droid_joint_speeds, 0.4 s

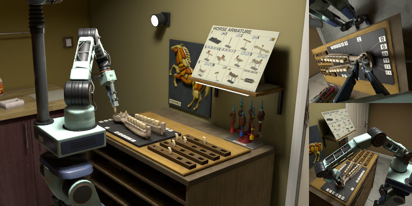R joints -53 51 -3 69 -16 82 55, 420 355 139, 2 -47 -88, -2 88 -47, 12. Torso joints 407. Base. Camera -711 -1538 767, 57 77 -27, 80 -60 1

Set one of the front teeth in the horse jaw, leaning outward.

[0.00, 0.03, 0.00, 0.01, 0.00, -0.04, 0.01, 1.00, 0.000, 0.000, 0.000, 0.000]
